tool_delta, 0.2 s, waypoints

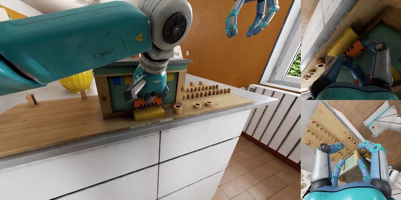R 261 -52 359, -1 100 0, -94 0 -34, 50, tips 0 -32 123, 32 0 123, 0 31 123, -32 0 123. L -16 140 310, -17 87 46, -94 -1 -33, 86, tips 0 41 123, -17 0 77, 0 -58 124, 11 0 97. Base. Head -17 24. Camera 208, 0 41 91, 100 0 0

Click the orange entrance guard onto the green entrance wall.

R500500500500500501501t500500500i500500500m500501500r500500500 L501499509501497499486t500481495i500500502m500525500r507500488 B500500500 E501500
